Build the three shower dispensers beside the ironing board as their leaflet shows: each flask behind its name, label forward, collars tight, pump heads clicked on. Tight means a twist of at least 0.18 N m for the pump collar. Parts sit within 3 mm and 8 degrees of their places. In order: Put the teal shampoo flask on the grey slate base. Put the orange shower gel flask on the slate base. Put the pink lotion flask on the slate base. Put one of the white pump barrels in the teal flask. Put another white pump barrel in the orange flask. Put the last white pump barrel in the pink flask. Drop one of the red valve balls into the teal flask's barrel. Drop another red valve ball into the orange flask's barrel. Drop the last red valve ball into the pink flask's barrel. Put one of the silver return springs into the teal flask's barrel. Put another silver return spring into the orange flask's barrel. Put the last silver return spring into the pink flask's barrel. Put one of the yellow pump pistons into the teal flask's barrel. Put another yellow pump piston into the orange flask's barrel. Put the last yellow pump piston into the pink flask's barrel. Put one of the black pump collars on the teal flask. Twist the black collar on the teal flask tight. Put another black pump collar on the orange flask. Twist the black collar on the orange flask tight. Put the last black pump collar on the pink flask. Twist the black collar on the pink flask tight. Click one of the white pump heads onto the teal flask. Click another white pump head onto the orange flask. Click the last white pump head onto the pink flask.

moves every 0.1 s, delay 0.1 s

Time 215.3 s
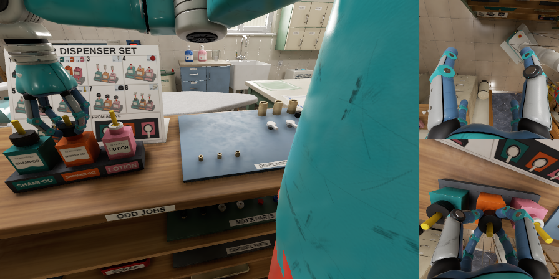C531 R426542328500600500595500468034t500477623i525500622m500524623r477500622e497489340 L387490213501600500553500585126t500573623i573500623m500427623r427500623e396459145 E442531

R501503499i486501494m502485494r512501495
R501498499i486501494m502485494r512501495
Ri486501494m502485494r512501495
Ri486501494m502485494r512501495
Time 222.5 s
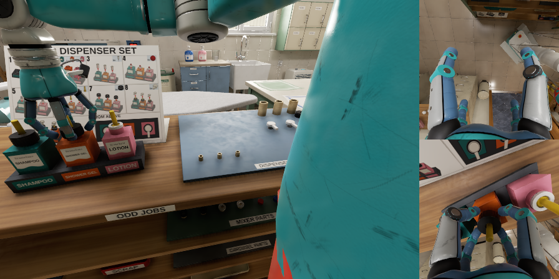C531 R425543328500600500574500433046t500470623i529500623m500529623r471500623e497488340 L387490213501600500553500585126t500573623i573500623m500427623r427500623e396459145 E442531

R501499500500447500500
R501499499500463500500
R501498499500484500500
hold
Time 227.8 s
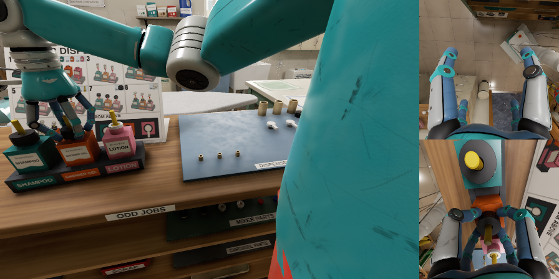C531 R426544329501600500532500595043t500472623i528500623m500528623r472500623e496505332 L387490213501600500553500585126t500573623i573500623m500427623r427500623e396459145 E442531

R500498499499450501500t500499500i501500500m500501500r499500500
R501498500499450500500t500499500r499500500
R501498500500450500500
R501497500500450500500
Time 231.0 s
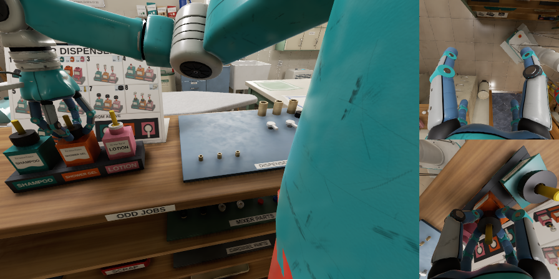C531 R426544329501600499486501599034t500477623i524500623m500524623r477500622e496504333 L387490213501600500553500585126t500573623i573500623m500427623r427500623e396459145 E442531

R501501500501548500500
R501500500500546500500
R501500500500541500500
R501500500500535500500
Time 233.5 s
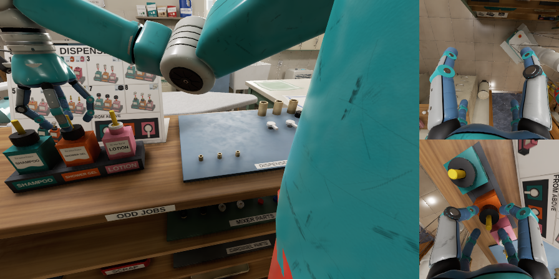C531 R427529329500600499581500558051t500468623i532500623m500532623r468500623e494503331 L387490213501600500553500585126t500573623i573500623m500427623r427500623e396459145 E442531

R531460514500492500500e525470537
R549480522500487500500e545484541
R559497527500484500500e559487542
R561505528499482500500e564492535
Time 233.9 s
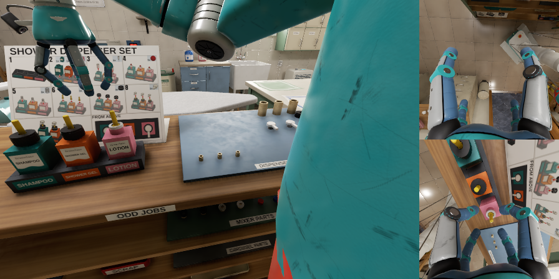C531 R444522337500600500571500571051t500468623i532500623m500532623r468500623e511494348 L387490213501600500553500585126t500573623i573500623m500427623r427500623e396459145 E442531

R562509527499480499500e565498525
R561510527500479499500
R561510527500478499500
R561510527500477500500
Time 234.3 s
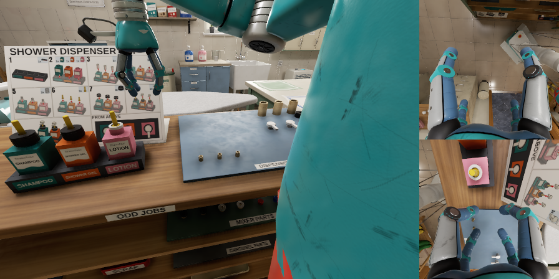C531 R470526349501600500546500589051t500468623i532500623m500532623r468500623e539492356 L387490213501600500553500585126t500573623i573500623m500427623r427500623e396460145 E442531

R561509527500476500500
R561509528500475499500
R560509528500475499500
R559509527500475500500
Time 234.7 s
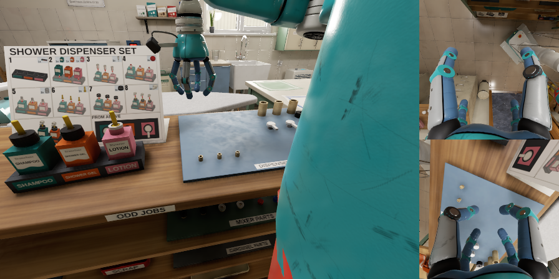C531 R496531362501600500511500599051t500468623i532500623m500532623r468500623e568484355 L387490213501600500553500585126t500573623i573500623m500427623r427500623e396460145 E442531

R555507524500476500500
R550507522500478499500
R544506520500481499500
R538505517500484500500
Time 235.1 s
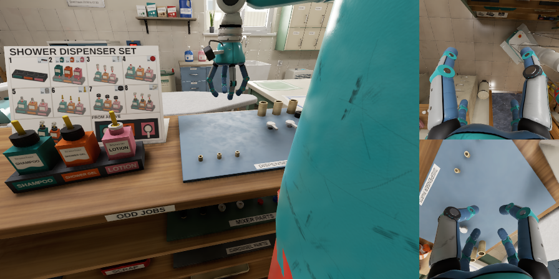C531 R518534372501600500478500598051t500468623i532500623m500532623r468500623e585468349 L387490213501600500553500585126t500573623i573500623m500427623r427500623e396460145 E442531

R533504515500485500500e518489488
R534504515500485499500e522519489
R545506519499482499500e530534484
R556507525500479500500
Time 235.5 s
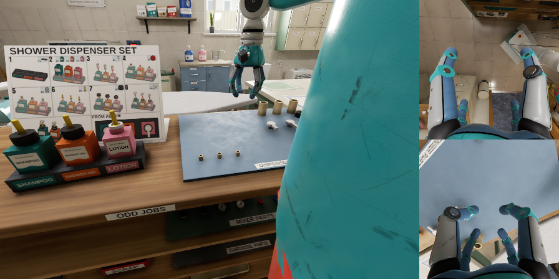C531 R534536379500600500455500589051t500468623i532500623m500532623r468500623e595471343 L387490213501600500553500585126t500573623i573500623m500427623r427500623e396459145 E442531

R562508527500477500500
R562507527500477499500
R560506527500478499500
R560506528501479499500
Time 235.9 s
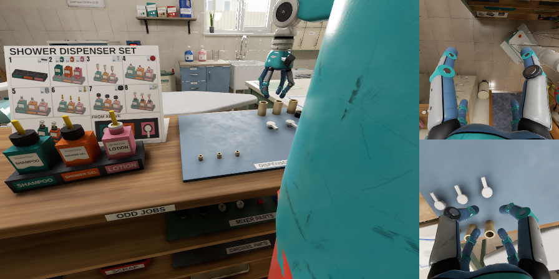C531 R560540391500600500429500570051t500468623i532500623m500532623r468500623e605478335 L387490213501600500553500585126t500573623i573500623m500427623r427500623e396459145 E442531

R561505528501480500500
R559506527500481500500e501503498
R553514524500484499500e495505504
R545523521500487499500e490511508
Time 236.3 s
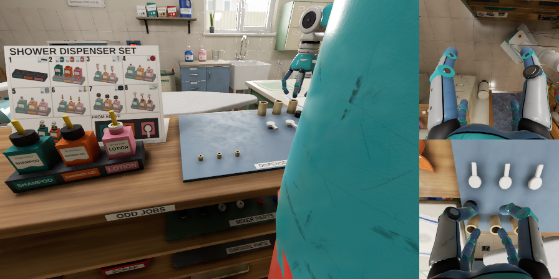C531 R588546404500600500411500546051t500468623i532500623m500532623r468500623e606481334 L387490213501600500553500585126t500573623i573500623m500427623r427500623e396460145 E442531

R529527514501492500500
R513526507501497500500
R504517502
hold
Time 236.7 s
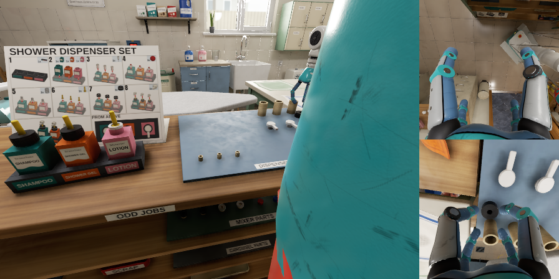C531 R594555407500600500409500542051t500468623i532500623m500532623r468500623e602487336 L387490213501600500553500585126t500573623i573500623m500427623r427500623e396460145 E442531

hold
hold
R499509500
R498519500
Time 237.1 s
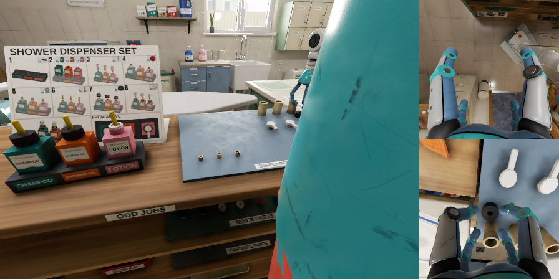C531 R594556407500600501409500542051t500468623i532500623m500532623r468500623e602488336 L387490213501600500553500585126t500573623i573500623m500427623r427500623e396460145 E442531

R499522500
R500518500
R500511500
hold
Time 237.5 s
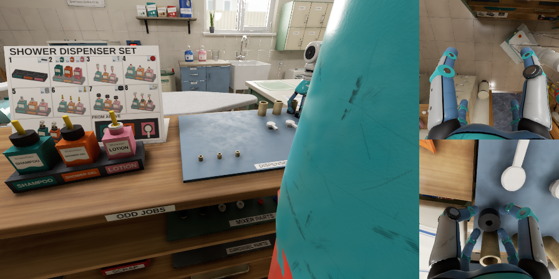C531 R593564407500600501409500542051t500468623i532500623m500532623r468500623e600493337 L387490213501600500553500585126t500573623i573500623m500427623r427500623e396460145 E442531

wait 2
Rt500505500i495500500m500495500r504500500
hold
R500498499t500505500i495500500m500495500
Rt500505500i495500500m500495500r504500500
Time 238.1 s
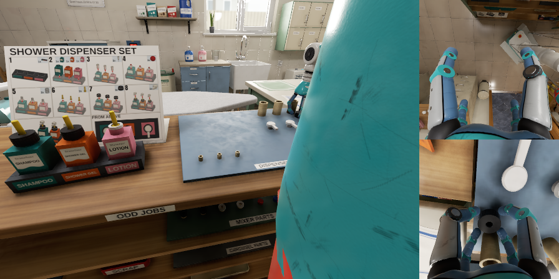C531 R593565407500600501409500542043t500472623i529500623m500529623r471500623e600493337 L387490213501600500553500585126t500573623i573500623m500427623r427500623e396460145 E442531

R501499499t500505500i495500500m500495500r504500500
Rt500505500i495500500m500495500
Rt500500499i495500500m500499500r504500500
Rt500499500i500500499m500500499r504500501
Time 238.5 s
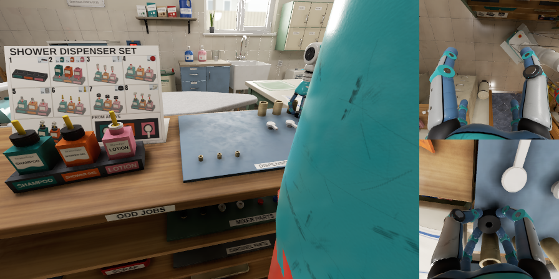C531 R593564407500600501409500542035t500476623i524500623m500525623r475500623e600493337 L387490213501600500553500585126t500573623i573500623m500427623r427500623e396460145 E442531

Rt500503499i497500499m500496499r501500500
Rt500508498i491500497m500490497r507500497
Rt500509497i487500496m500487496r510500496
R500499500r510500496
R500491500i489500496
R500477500
R499461499
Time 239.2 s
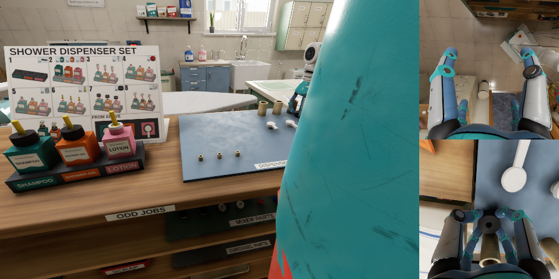C531 R593562407500600501409500542034t500477623i523500623m500524623r476500623e601491336 L387490213501600500553500585126t500573623i573500623m500427623r427500623e396460145 E442531

R496447497500499500500
R483448491500492500500
R464462482500481500500
R450477475500472500500t500510496i487500494m500486494r511500495e508484494
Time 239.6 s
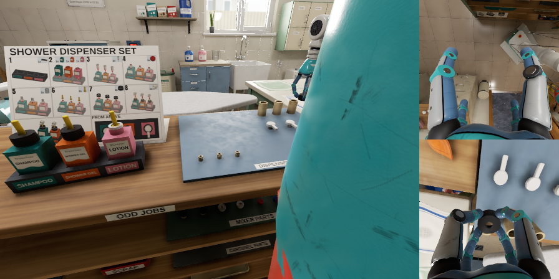C531 R588542404500600501406500534034t500477623i523500623m500524623r476500623e606480334 L387490213501600500553500585126t500573623i573500623m500427623r427500623e396460145 E442531

R443489472499468500500t500511496i485500494m500484494r513500495
R441496470499465500500i484500493m500484493
R440497470500462500500
R440496470500459500500
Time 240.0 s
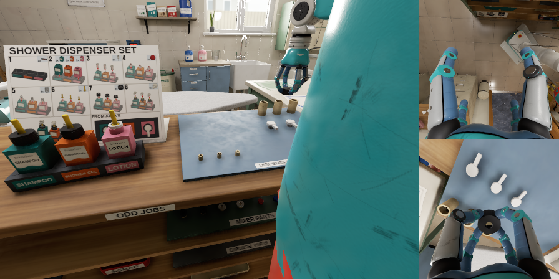C531 R563538392500600501401501485033t500477623i523500623m500524623r476500622e606476335 L387490213501600500553500585126t500573623i573500623m500427623r427500623e396459145 E442531

R440495470500458500500
R440493471499456501500e476481519
R440493471499455501500
R447494474500460500500
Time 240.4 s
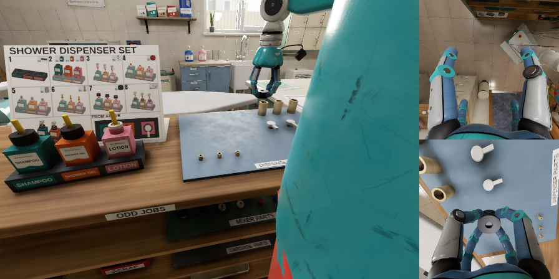C531 R536536379500600500431500428033t500477623i523500623m500524623r476500622e595468343 L387490213501600500553500585126t500573623i573500623m500427623r427500623e396459145 E442531

R461494480500470500500
R472494486500477501500e481493510
R475496488499479501500e488517510
R472497486499477501500t500508497i489500496m499489496r508500498e488531511
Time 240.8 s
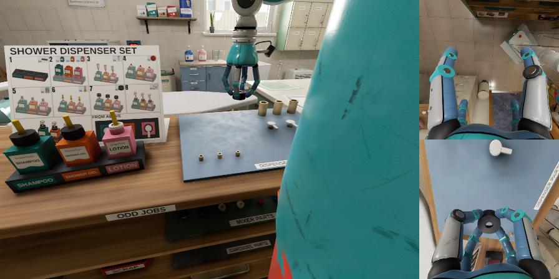C531 R519534370500600500472500404033t500477623i523500623m500524623r476500622e586465348 L387490213501600500553500585126t500573623i573500623m500427623r427500623e396460145 E442531

R463495482500472501500m499488496
R455493478500466500500m499488496
R449491475500462500500m499488496
R444491473500459501500
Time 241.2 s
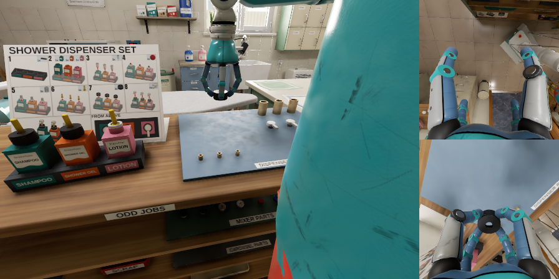C531 R503532362500600500514500401034t500477623i523500623m500524623r475500623e572480354 L387490213501600500553500585126t500573623i573500623m500427623r427500623e396459145 E442531

R441490471500458501500
R440490470501458500500m499488496e434514507
R440490470501461500500i489501496m499488496r509501497e435498504
R440489470500464501500i489501496m499488496r509501497e437490500
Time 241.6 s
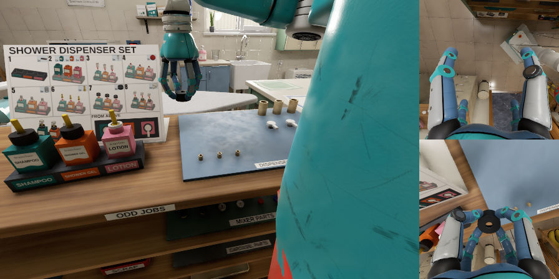C531 R477529349500600500570500428034t500477623i523500623m500524623r475500623e545487358 L387490213501600500553500585126t500573623i573500623m500427623r427500623e396459145 E442531

R443490471500467501500m499487495r509501497e440491495
R446492472500471501500t500510496i487501494m498485494r511501496
R456498477500479501500t500511495i485501493m498484493r512501495
R469505484500488501500i485501493m498483493r513501495
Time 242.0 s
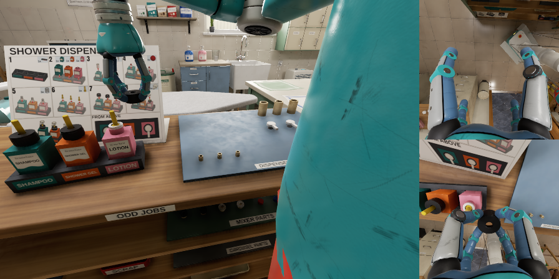C531 R451526336500600500595500470034t500477623i523500623m500524623r475500623e520485354 L387490213501600500553500585126t500573623i573500623m500427623r427500623e396459145 E442531

R484506491500495501500i485501494m498483493r513501495
R495502496i485501493m498483493r513501495
R500499499i485501493m498484493r513501495
R501498500500500500500i485501493m498484493r513501495
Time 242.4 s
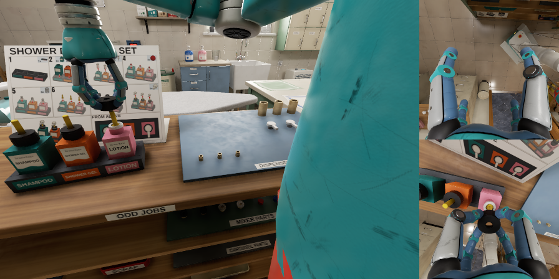C531 R446528334499600500597501474033t500477623i523500623m500524623r476500623e516486352 L387490213501600500553500585126t500573623i573500623m500427623r427500623e396459145 E442531

Ri485501494m498483493r513501495
Ri485501494m498484493r513501495
R501500500i485501494m498484493r513501495
R501502501i485501493m498484493r513501495
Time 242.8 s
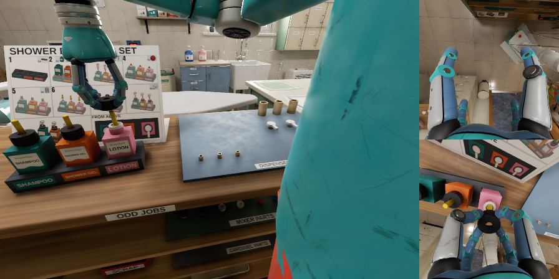C531 R446528334500600500597500474033t500477623i523500623m500524623r476500623e516487352 L387490213501600500553500585126t500573623i573500623m500427623r427500623e396459145 E442531

R501504501i485501493m498484493r512501495
R501504501i485501493m498484493r512501495
R501504501i485501494m498484493r512501495
R500504501i485501494m498484493r512501495
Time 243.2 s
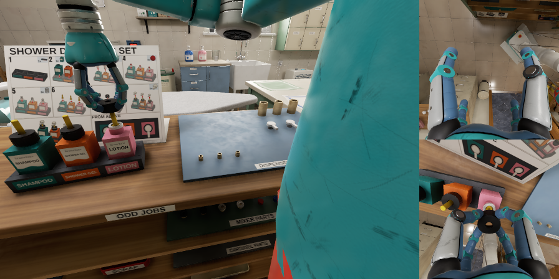C531 R446530335500600500597500474033t500477623i523500623m500524623r476500623e516488352 L387490213501600500553500585126t500573623i573500623m500427623r427500623e396459145 E442531

R500504500i485501494m498484493r512501495
R501504500i485501494m498484493r512501496
R501504500t500510496i488501495m498486494r510501496
R501504499t500508497i490501496m498488495r508501497
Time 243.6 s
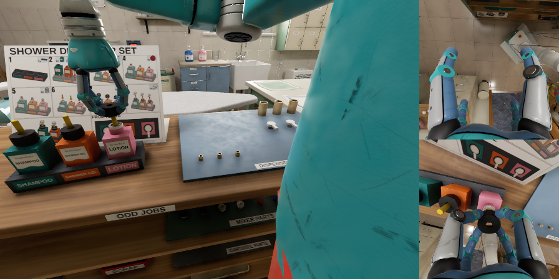C531 R446533335500600500597500474033t500477623i523500623m500524623r476500623e517489352 L387490213501600500553500585126t500573623i573500623m500427623r427500623e396459145 E442531

R501505499i490501496m498488495r508501497
R501505499i490501496m498487495r508501497
R501504500i490501496m498487495r509501497
R501504500i490501496m498487495r509501497
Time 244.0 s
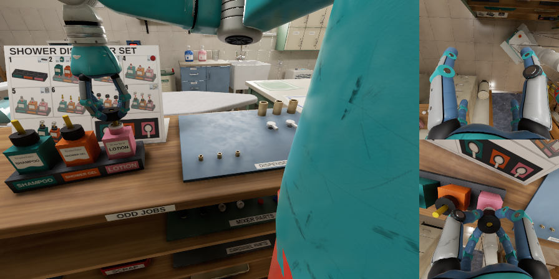C531 R446535335500600500597500474034t500477623i523500623m500524623r475500623e517490351 L387490213501600500553500585126t500573623i573500623m500427623r427500623e396459145 E442531

R501504499i490501496m498487495r509501497
R500504499i490501496m498487495r509501497
R500504499i490501496m498487495r509501497
R500504499i490501496m498487495r509501497
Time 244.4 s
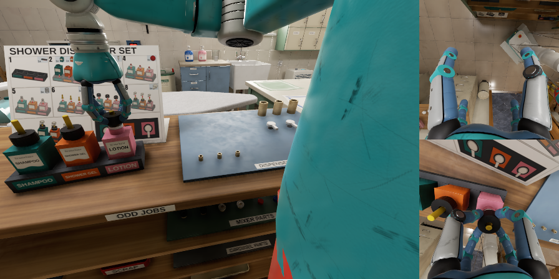C531 R446538335500600500597500474034t500477623i523500623m500524623r475500623e517491351 L387490213501600500553500585126t500573623i573500623m500427623r427500623e396459145 E442531

R500503499i490501496m497487495r509501497
R501503499i490501496m497487495r509501497
R501504500i490501496m497487495r509501497
R501504500i490501496m497487495r509501497
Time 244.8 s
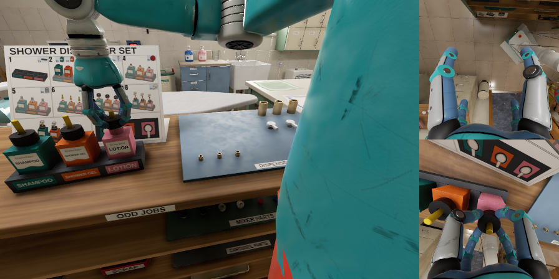C531 R446540335500600500597500474034t500477623i523500623m500524623r475500623e517492351 L387490213501600500553500585126t500573623i573500623m500427623r427500623e396459145 E442531

R501504500i490501496m497487495r509501497
R501504499i490501497m497487495r509501497
R501503499i489501496m497486495r510501497
R501498500t500510496i488501495m497485494r511501496
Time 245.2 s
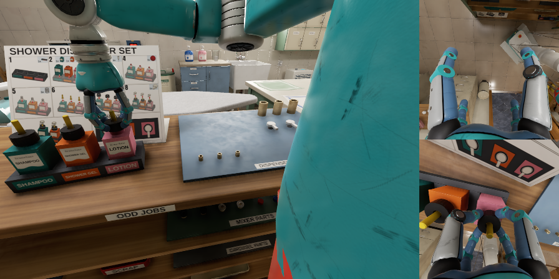C531 R446542335499600500597501474034t500477623i523500623m500524623r476500623e517493351 L387490213501600500553500585126t500573623i573500623m500427623r427500623e396459145 E442531

Ri488501495m497485494r511501496
Ri488501495m497485494r511501496
Ri488501495m497485494r511501496
Ri488501495m497485494r511501496
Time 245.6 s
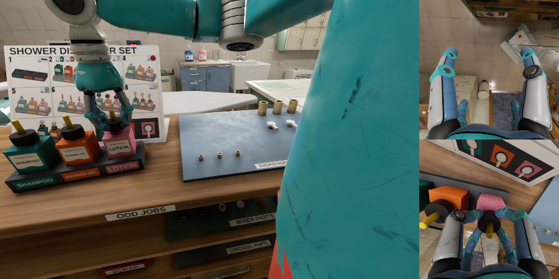C531 R446541335500600500597500474033t500477623i523500623m500524623r476500623e517493351 L387490213501600500553500585126t500573623i573500623m500427623r427500623e396459145 E442531

Ri488501496m497485494r511501497
R501499499500510500500t500508497i491501497m497487495r509501497
R501500499500529500500i491501497m497487495r509501497
R501500499500542500500i490501496m497487495r509501497
R502501499500547500500t500509496i489501495m497486494r510501496
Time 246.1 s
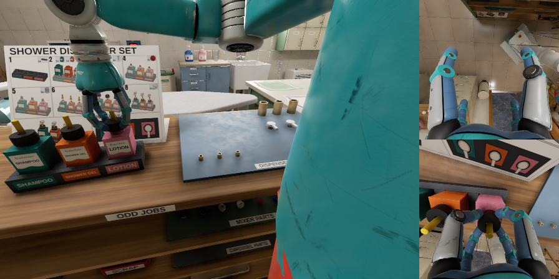C531 R446541335499600500586501449034t500477623i523500623m500524623r476500623e517494350 L387490213501600500553500585126t500573623i573500623m500427623r427500623e396459145 E442531

R502501499500547500500t500511496i487502495m497484494r512501496
R501500499500547500500t500512495i486502494m497483493r513501495
R501500499500547500500i486502494m497483493r513501495
R501500499500547500500i486502494m497483493r513501495
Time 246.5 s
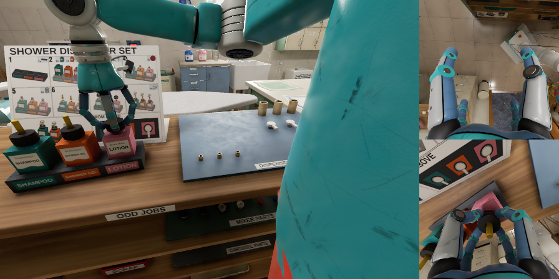C531 R446541335500600500532501405033t500477623i523500623m500524623r476500623e517497349 L387490213501600500553500585126t500573623i573500623m500427623r427500623e396459145 E442531

R502500499500547500500i486502494m497484493r513501495
R501500499500547500500i486502494m497484493r513501495
R501500499500547500500i486502494m497483493r513501495
R501500499500547500500i486502494m497484493r513501495
